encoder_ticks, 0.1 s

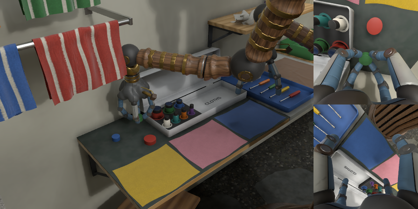R joints -20 -9 -8 124 -1 -115 -63, 401 -64 950, 0 0 -100, 0 100 0, 195, tips 0 -110 179, 109 0 179, 0 109 179, -109 0 179. L joints -28 24 64 84 -16 -94 -71, 641 384 856, 6 -7 -100, -81 58 -9, 36, tips 0 27 178, 28 0 178, 0 -28 178, -27 0 178. Torso joints 566. Base. Camera -261 929 1541, 70 -50 -52, -60 -80 -5
1819,1947,1958,3459,2032,737,1335,195,0,-110,179,109,0,179,0,109,179,-109,0,179,1724,2324,2775,3003,1863,975,1243,36,0,27,178,28,0,178,0,-28,178,-27,0,178,566,0,0,2048

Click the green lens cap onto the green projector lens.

1819,1947,1959,3458,2032,738,1335,195,0,-110,179,109,0,179,0,109,179,-109,0,179,1672,2306,2811,3073,1871,933,1281,21,0,8,168,2,0,163,1,-1,163,1,0,162,567,0,0,2048
